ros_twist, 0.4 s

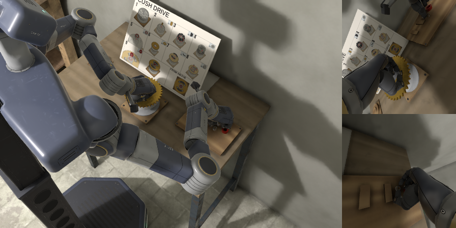R 549 -263 18, -4 2 -100, 89 -45 -4, 7, tips 17 31 106, 18 63 108, 7 44 74, -10 40 66, -22 40 59. L 381 -10 97, 5 21 -98, -97 23 0, 1, tips 18 -35 106, 18 -59 108, 7 -43 71, -10 -40 63, -21 -39 57. Base. Camera -115 -685 1226, 39 40 -83, 72 -69 0

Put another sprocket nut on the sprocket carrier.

right_twist: {linear: {x: 0.000, y: 0.002, z: -0.011}, angular: {x: 0.00, y: 0.00, z: 0.00}}
right_gripper: {position: 0.008}
right_thumb: {thumb_x: 0.000, thumb_y: 0.000, thumb_z: 0.000}
right_index: {index_x: 0.000, index_y: 0.000, index_z: 0.000}
right_middle: {middle_x: 0.000, middle_y: 0.000, middle_z: 0.000}
right_ring: {ring_x: 0.000, ring_y: 0.000, ring_z: 0.000}
right_little: {little_x: 0.000, little_y: 0.000, little_z: 0.000}
left_twist: {linear: {x: 0.003, y: 0.000, z: 0.000}, angular: {x: 0.01, y: 0.00, z: -0.62}}
left_gripper: {position: 0.000}
left_thumb: {thumb_x: 0.000, thumb_y: -0.002, thumb_z: -0.002}
left_index: {index_x: 0.000, index_y: 0.000, index_z: 0.000}
left_middle: {middle_x: 0.000, middle_y: 0.000, middle_z: -0.012}
left_ring: {ring_x: 0.000, ring_y: 0.000, ring_z: -0.011}
left_little: {little_x: 0.000, little_y: -0.001, little_z: -0.007}
cmd_vel: {linear: {x: 0.000, y: 0.000}, angular: {z: 0.000}}
